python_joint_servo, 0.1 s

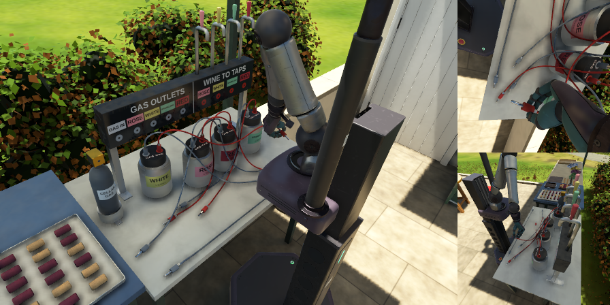R joints -24 31 -54 137 -110 -13 22, 313 -207 240, -7 -79 -61, 43 52 -73, 10, tips 14 34 124, 24 59 126, 6 59 125, -10 43 56, -22 42 51. Torso joints 770. Base. Camera -287 766 993, 53 -57 -62, -70 -71 5
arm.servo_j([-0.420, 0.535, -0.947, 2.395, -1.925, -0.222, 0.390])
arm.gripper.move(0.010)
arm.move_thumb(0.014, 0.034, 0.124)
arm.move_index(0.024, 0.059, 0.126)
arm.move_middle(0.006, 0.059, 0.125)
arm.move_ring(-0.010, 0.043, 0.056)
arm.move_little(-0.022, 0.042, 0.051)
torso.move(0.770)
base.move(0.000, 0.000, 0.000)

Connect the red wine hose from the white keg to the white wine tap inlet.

arm.servo_j([-0.461, 0.485, -0.939, 2.409, -1.792, -0.090, 0.471])
arm.gripper.move(0.000)
arm.move_thumb(0.018, 0.061, 0.113)
arm.move_index(0.021, 0.044, 0.120)
arm.move_middle(0.005, 0.047, 0.120)
arm.move_ring(-0.010, 0.044, 0.055)
arm.move_little(-0.021, 0.042, 0.051)
